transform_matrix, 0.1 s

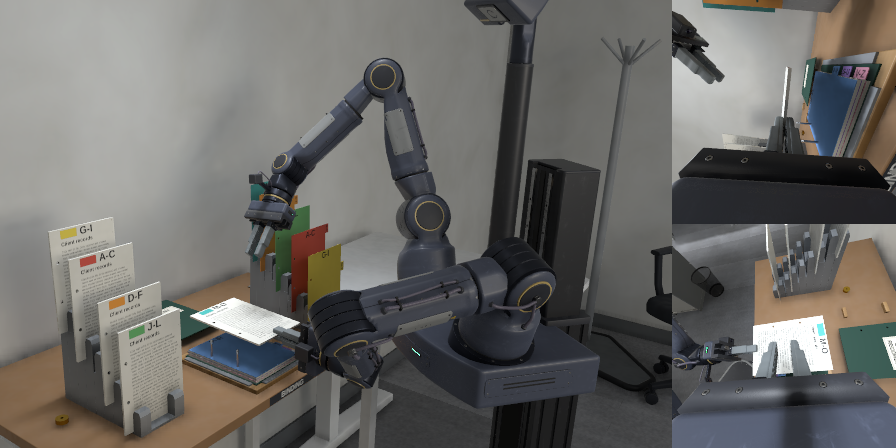R 448 -273 265, 46 46 -76, 62 -78 -10, 18. L 412 -160 105, 62 -78 5, 3 -3 -100, 3. Base. Camera 718 1175 746, -29 -92 -27, -95 29 4
right matrix: 0.638 0.617 0.460 0.448 0.426 -0.781 0.457 -0.273 0.642 -0.095 -0.761 0.265; gripper: 0.018
left matrix: -0.781 0.031 0.624 0.412 -0.624 -0.033 -0.780 -0.160 -0.003 -0.999 0.045 0.105; gripper: 0.003
base: 0.000 0.000 0.000

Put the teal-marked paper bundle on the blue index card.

right matrix: 0.611 0.620 0.493 0.443 0.475 -0.785 0.398 -0.269 0.634 -0.009 -0.774 0.251
left matrix: -0.787 -0.028 0.617 0.402 -0.617 0.032 -0.786 -0.170 0.002 -0.999 -0.042 0.087; gripper: 0.000
